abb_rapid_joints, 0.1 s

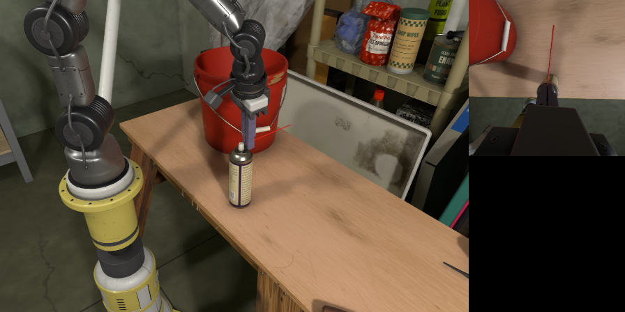R joints 1 -1 22 114 15 44 -40, 323 38 185, 4 18 -98, 48 -86 -14, 1. Camera 279 -621 615, 2 82 -58, 100 -2 1
MoveAbsJ [0.8,-1.3,22.0,114.4,15.1,43.7,-40.5], vmax, fine, tool0;
g_MoveTo 1.0;

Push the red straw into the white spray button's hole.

MoveAbsJ [1.1,-1.5,22.2,114.6,15.5,43.8,-41.3], vmax, fine, tool0;
g_MoveTo 0.0;
